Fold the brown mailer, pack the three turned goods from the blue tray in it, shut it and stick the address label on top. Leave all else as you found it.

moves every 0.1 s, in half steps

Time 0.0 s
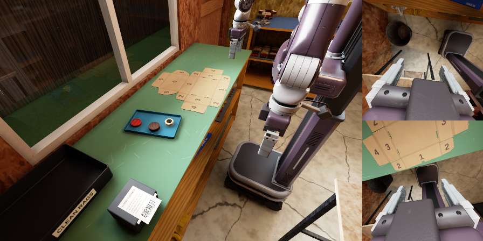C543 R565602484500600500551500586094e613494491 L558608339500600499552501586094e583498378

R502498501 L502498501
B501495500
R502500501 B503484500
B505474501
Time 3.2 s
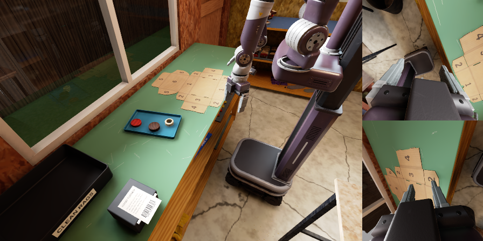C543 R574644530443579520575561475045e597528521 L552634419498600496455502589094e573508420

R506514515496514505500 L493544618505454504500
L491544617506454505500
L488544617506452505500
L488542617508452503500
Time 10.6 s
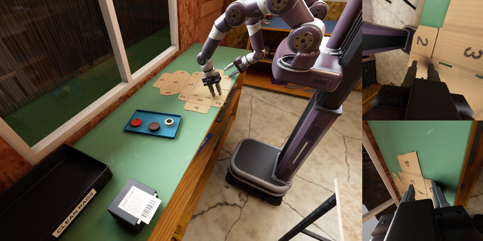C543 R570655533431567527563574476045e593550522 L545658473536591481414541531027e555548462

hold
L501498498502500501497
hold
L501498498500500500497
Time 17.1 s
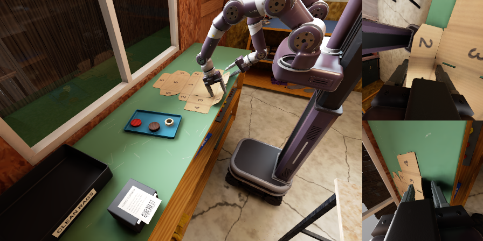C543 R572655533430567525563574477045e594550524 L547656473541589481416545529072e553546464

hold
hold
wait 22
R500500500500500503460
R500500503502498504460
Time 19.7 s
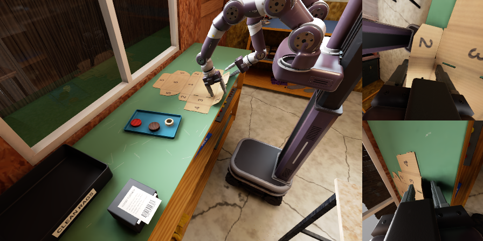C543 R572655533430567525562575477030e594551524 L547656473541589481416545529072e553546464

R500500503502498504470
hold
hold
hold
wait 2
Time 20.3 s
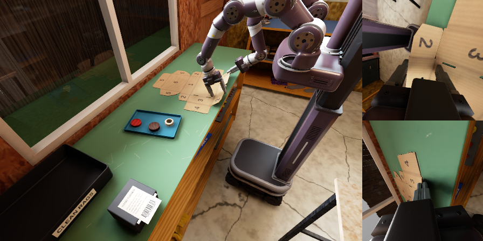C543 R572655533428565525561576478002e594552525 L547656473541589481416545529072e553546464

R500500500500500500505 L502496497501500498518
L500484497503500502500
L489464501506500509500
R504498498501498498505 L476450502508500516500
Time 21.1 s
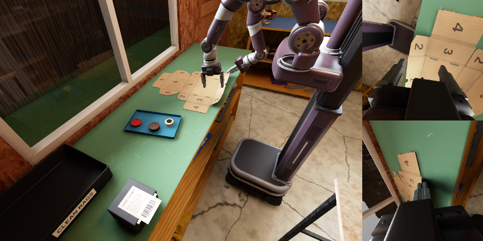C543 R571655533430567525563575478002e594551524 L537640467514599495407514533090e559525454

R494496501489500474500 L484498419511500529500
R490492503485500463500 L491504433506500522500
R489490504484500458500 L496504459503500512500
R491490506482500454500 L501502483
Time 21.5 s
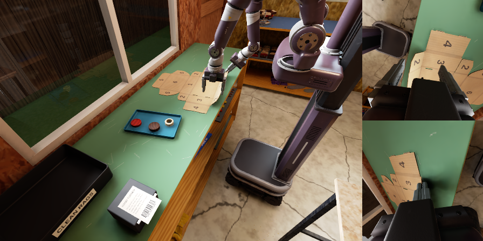C543 R569654534449584518579554472002e594538525 L534640456500600501406500533090e562520444

R488492506482500451500e504458501 L502500497499500502500e492498504
R488492506484500452500 L503502500
R487494507484500452505 L503510500
R486496505482500454500 L500520500
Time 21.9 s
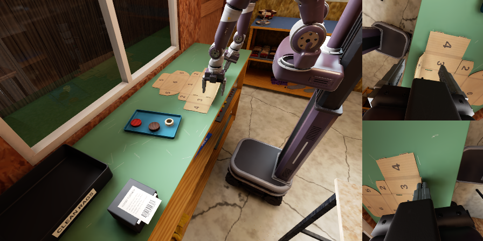C543 R566652535480598507592521468003e595528526 L535642455500600500406500533090e561520445

R489498504485500461500 L501534498
R492498504489500469500 L503542500
R498500503495502481500 L504536498
L503524500
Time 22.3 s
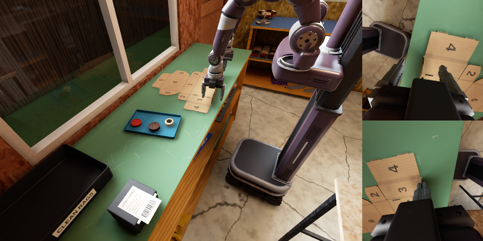C543 R564652536499600500594501467002e592530527 L534650455500600500406500533090e557527446

R504500498500500497500 L503512500
hold
hold
hold
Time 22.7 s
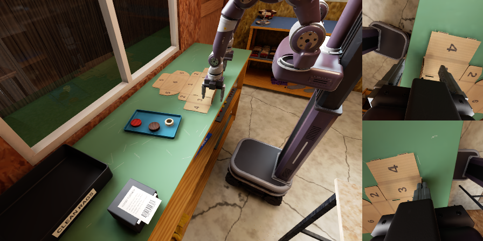C543 R564652536499600500594501467002e591530527 L535651455500600500406500533090e557528446

L498498499500500500460
L497498498500500500460
L498498499500500500460
L500498500500500500460
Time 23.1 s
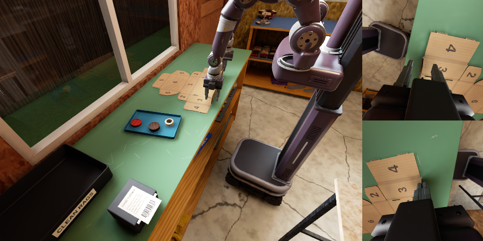C543 R564652536499600500594501467002e591530527 L534651455500600500406500533035e556528446

L502498501500500500460
L503498500500500500480
hold
hold
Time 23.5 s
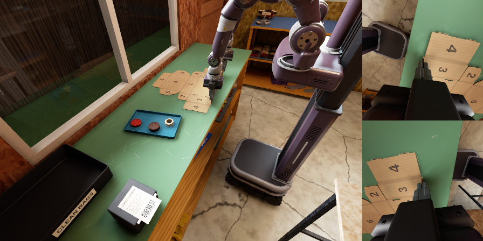C543 R564652535500600500594500467002e591530527 L534651455500600500406500533002e556528446

hold
hold
R483500502500466500504 L506498499500500500504
R465500503500428500500 L510498497
R452500496499402502500 L512498497498498499500
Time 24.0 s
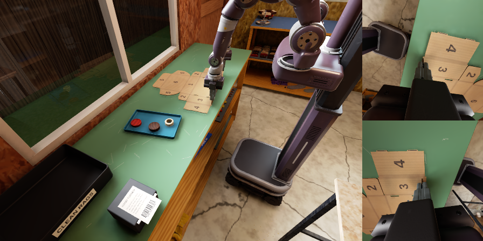C543 R561652536501600500600499491002e590532527 L535651455499600500406499533002e557528446

R447500487499388502500 L512498497
R449500474499382502500 L511498499500502500500
R455500463500380503500 L509498502500512500500
R465500453500380503500 L496498509500538500500
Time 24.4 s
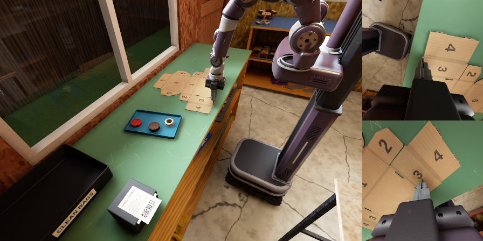C543 R550652532500600500572500569002e587535523 L536651454499600500407500536002e557527446

R476500446500380500500 L485500516501566498500
R488500440500380500500 L479500527501586498500
R497500438500378500500 L479498534500596500500
R515500438498380499500 L487496540502600501500
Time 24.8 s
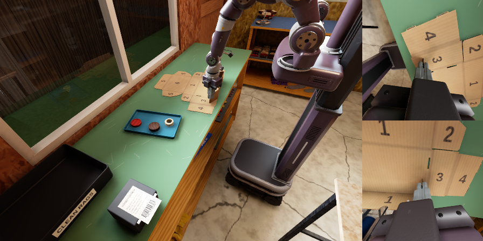C543 R547651520499600501491499600002e586536515 L532651459501600500441501581002e556529449

R528500441498380499500 L493496545502600501500
R542502449500382497500 L502498547502600501500
R547502458502386497500 L512498547502600501500
R545502471502410497500 L522498547502600501500
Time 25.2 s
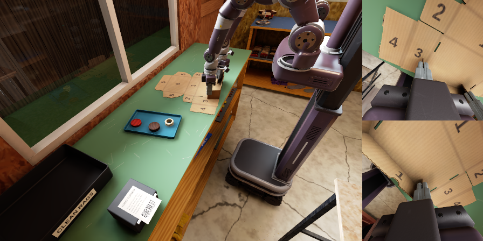C543 R553651508498600499419499559002e587532508 L532651469500600499511501599002e557531455

R536502482502440497500 L529496545502602501500
R526502492502468497500 L538496539501602498500
R520502497501484496504 L542496537501600498500
R509502504500506497500 L548496529501602498500
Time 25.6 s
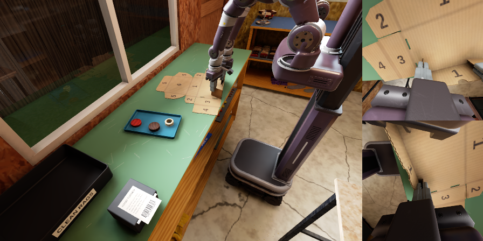C543 R557651506499600500407499537004e588531506 L539651478500600499575500567002e562530461

R497502510500532497504 L554496521503602500500
R485502523501566498500 L558496509501598498504
R476504535501592498504 L557496501501588498500
R478504546501606498500 L545496494501562498500
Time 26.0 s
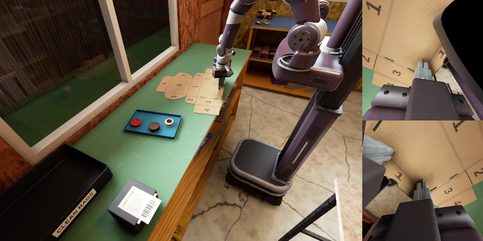C543 R554651509499600499432500573002e587532509 L550651482499600500600501504002e568528465

R484504553501610498500 L532496492501536498500
R490502556501604498500 L523496493501518498504
R495502552500594500500 L518496493501508498504
R499502537502568501500 L510496493503494500500
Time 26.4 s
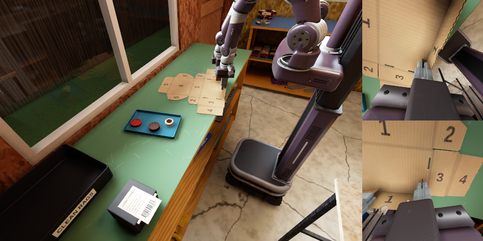C543 R552651519500600499502501600002e587534515 L554651481500600499600500491004e570528466

R503500522502538501500 L503496492503478500500
R506500509 L484496491503444500500
R506502502 L469496484503410500500
R507502500 L463498472502390501504
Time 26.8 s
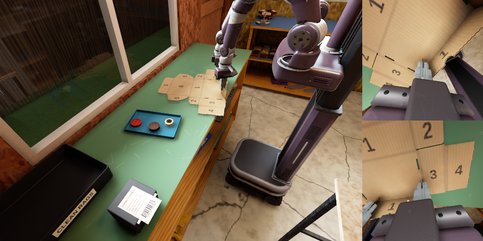C543 R552651522500600499519501598002e587534517 L551651479500600499595500530002e568528464

R507502500501496498500 L462498464502382501500
R508502499501494498500 L471498453500382500500
R508500499 L479496449500388500500e484498462
L488496456499410502500e492498468
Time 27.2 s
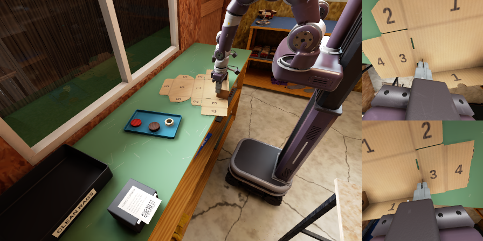C543 R553652521500600499517501599002e588533517 L544651471500600500541500591002e563528457

R506500499 L496496466499438502500
R504500501500498500500 L499496482500468500500
L500498493500488500500
hold
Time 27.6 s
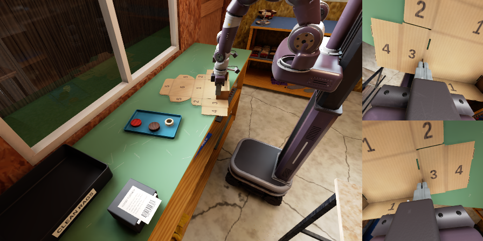C543 R554651521500600499516501599002e588533517 L544651466500600500512500599002e562527455

hold
R502500501 L502490501500502500540
L500478500502502504540
L495452496513504520540
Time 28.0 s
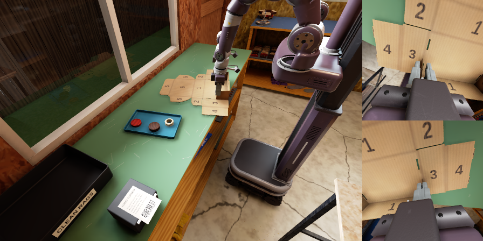C543 R554652521500600499515500599002e588533517 L543649466499600500512500599032e563526454

L487436487520506533518
L479448481524506528500
L477474480525506517500
L475490483527506511500
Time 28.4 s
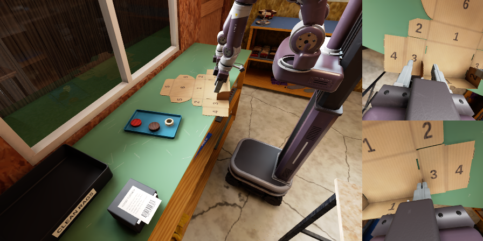C543 R554651521500600500515500599002e588533517 L540639463481597517518486597050e564516447

Re500502500 L472490484527506511500e446500459
L473488479528506509500
Re492498501 L462492474542508504500e470506464
L453496466560512498500
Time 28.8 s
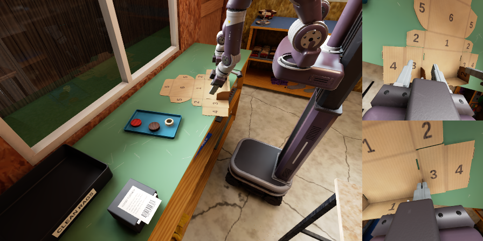C543 R553652521500600500516500599002e587533517 L532637459476589540524466591050e554517434

L445496460566518490500
L439504461554522479500
R502500501497500500500 L436522479531526463500
R502500504493500502500 L439548504504534442500
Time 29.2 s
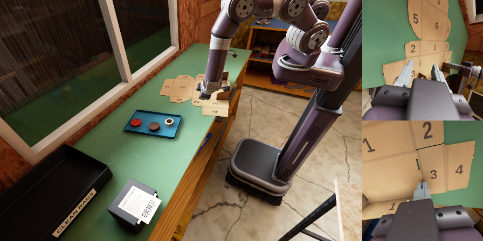C543 R553652521500600499516501599002e587533517 L519639451498569572526431567050e539533412

R502500507490500503500 L446562524484538435500
R502500507489500501500 L457560527479534441500
R504500505489500501500 L470548523481526455500
R505500504490500503500 L487528513489516474500
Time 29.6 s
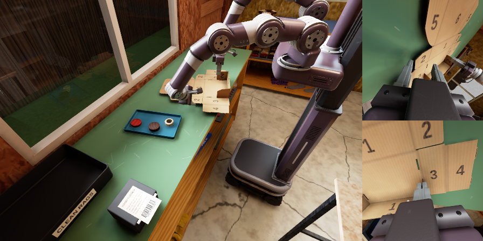C543 R553652522499600492516508598002e588533520 L508651455544567559513430570050e530562422

R505500504490500503500 L500512507497506490500
R503500502493498502500
R503500502494498501500
hold
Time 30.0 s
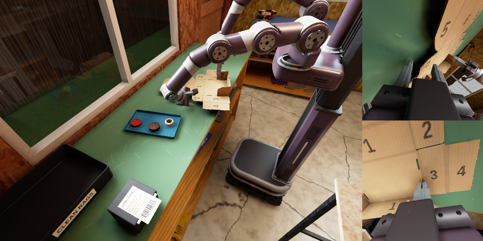C543 R554651522498599487515513598002e588533523 L508653456549566557512430571050e531568423

R502500501497500500500
R503500500
hold
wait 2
L503496502
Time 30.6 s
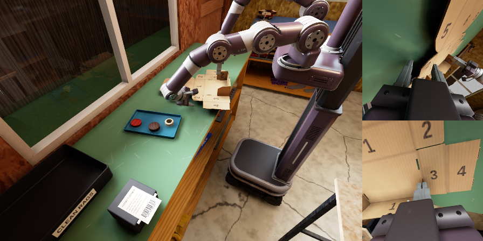C543 R554652522498599487515513598002e588534523 L508653456549566557512430571050e530568423

hold
hold
L509500512
L515500524498498499500
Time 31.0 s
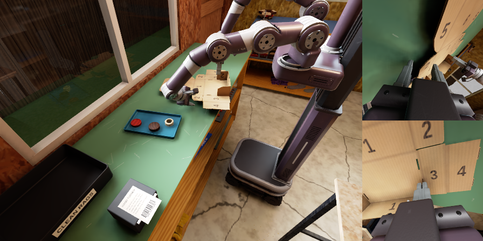C543 R554652522498599487515513598002e588534523 L509653458549566557512430571050e530568424

L516500532
R503500500500500500500 L516500532498498499500
R501500498504500501500 L513498525497500498500
R502500497507500500500 L509494517497502498500
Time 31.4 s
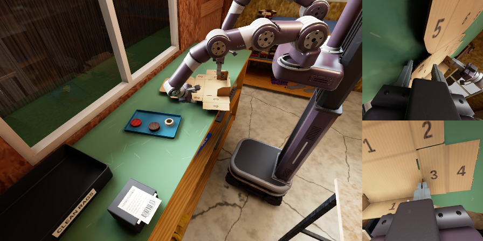C543 R554651522498599489515511598002e588533522 L511653464550566556510432572050e530565428

R501500496508500499500 L506494512495504496500
R501502496510500497500 L506494509494506495500
R501502496510502497500 L506492509494506495500
R501500496510502500500 L506492509494504495500
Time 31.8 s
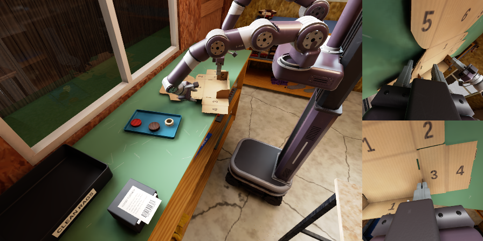C543 R554652522500600497515503599002e587533519 L511652465554567551511435575050e531566431

R502500497507500500500 L505494506495504496500
R502500497504500501500 L504494505
L503496502498502499500
hold
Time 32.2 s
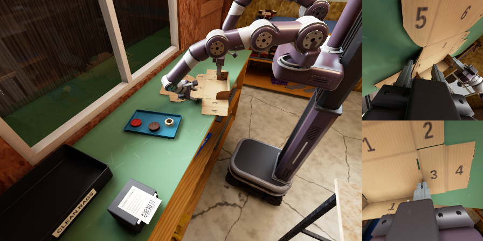C543 R554652521500600499515501599002e587533517 L512652466556567548511436576050e531567432

R503500500502500501500
hold
hold
L502500497500498500460
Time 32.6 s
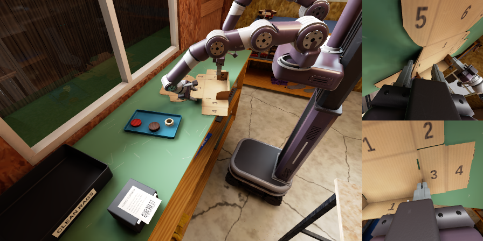C543 R554651521500600500515500599002e587533517 L512652466556567549511436576050e531567432

L502504494500500500460
L503506492500500500462
L502504494
hold
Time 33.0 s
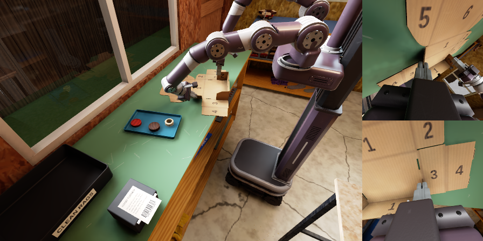C543 R554651521500600500515500599002e587533517 L512653465556567549511436576002e531569431

hold
R503502500500504500505 L502496504501500511500
R506502499500506500500 L502490507503504525505
R508502499500508500500 L501486511505506536500
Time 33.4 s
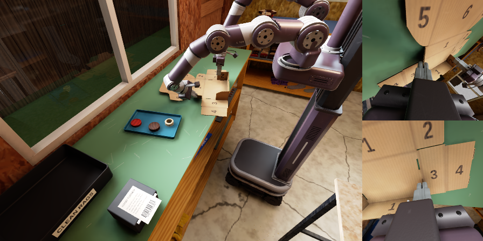C543 R554652521499600500518500598002e587533517 L512652465549572549521436574002e531563432

R508502499500510500500 L503486512506506542500
R508500499500512500500 L505484514503506545500
R507500498500512500500 L506484515498504546505
R507500498500510500500 L508484516494502548500
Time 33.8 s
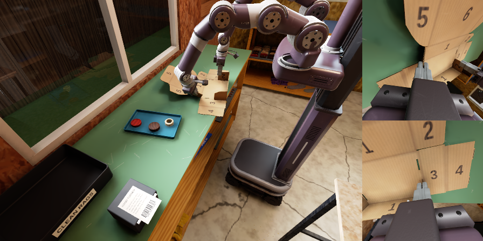C543 R555652521500600500525500597002e587532516 L512649468526584547543446573002e533544434

R507500498500510500500 L512484517491498548500
R507500498499512502500 L515486517491496548500
R507498498499512502500 L517488513491494548500
R507498498499510502500 L519490512493492545500
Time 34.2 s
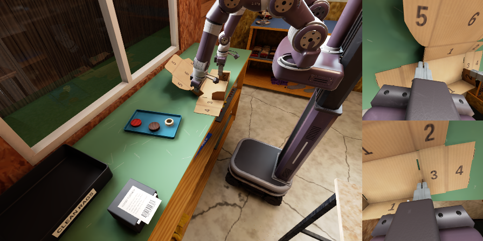C543 R556652520500600500532500595002e588532516 L515646471491591541554470578002e542530440

R508498496500510500500 L520494510494492544500
R508498496500510500500 L521498509497492543500
R507498498502510501500e499500502 L524500508500490546500e598530504
R507498498500510503500 L523504510504488544500
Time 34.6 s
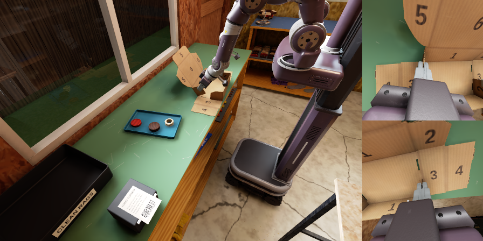C543 R558652520501600500538499592002e588531516 L519646474459583538554489583002e562532443

R505498496500512503500 L521506509507488543500e539538518
R504498498499512502500 L516508505510494540500e505542524
R502500497499510502500e499500504 L514510501511500539500e490550520
R504500495500508500500e499500502 L513512500513504533500e484556511
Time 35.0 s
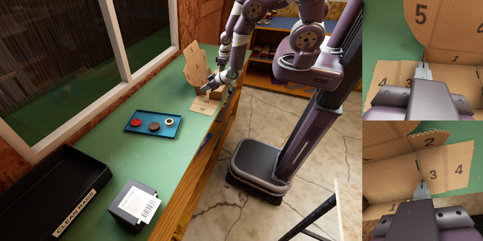C543 R559652519500600500544500590002e588531516 L522648474435565541552498586002e567540446

R504498495500506500500e496500499 L512510497512506527500e481554508
L512508497510504523500e481548505
Re499502502 L512508497508502519500e484544508
Re499502502 L511506499506502515500e488536506
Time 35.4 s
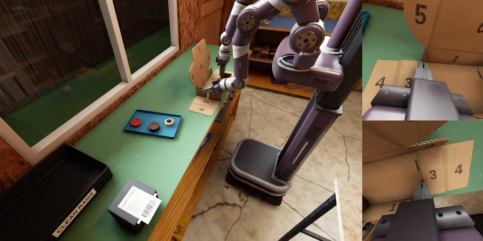C543 R559652519500600500546500589002e587531516 L524649473427550546553500585002e564551448

Re498500503 L510504500504504508500e490524503
L507502500502502504500e493514502
hold
hold
hold
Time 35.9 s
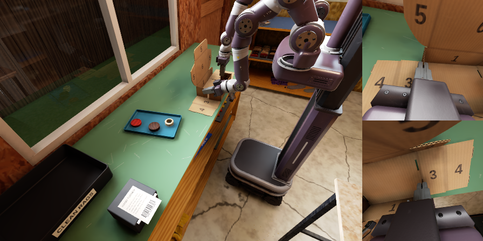C543 R559652519500600500546500589002e587530516 L524650473426548547553500585002e563554448

R500492500500502503534
R500484500501498506500
R503470500504490518500
R502458504507482533500
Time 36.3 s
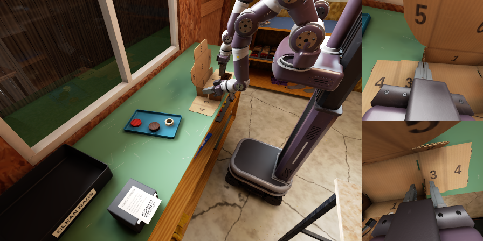C543 R559649519494600501543502590036e589527515 L524650473426548547553500585002e563553448

R501462511509474534500
R499474517505468529500
R497480520505466526500 L503502502
R494484531502458524500
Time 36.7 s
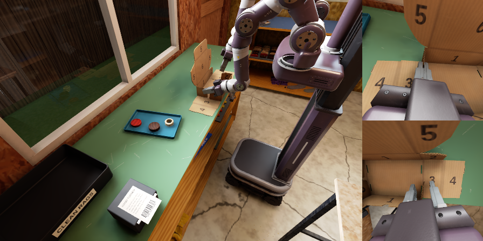C543 R558642522471596501522506597036e594520518 L524650473426548547553500585002e562553448

R486488555500444523500
R481498571497432523500
R472512572496426532500 L502502504499502502500
R470522563494428538500
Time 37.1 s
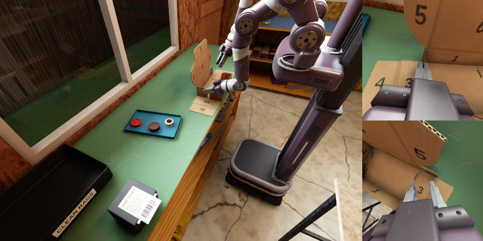C543 R553642535456588482474507596036e596525538 L524649473426548547554500584002e562553448

R468530546494438541500
R470534523496454535500
R480530493499480522500
R493522470500506510500
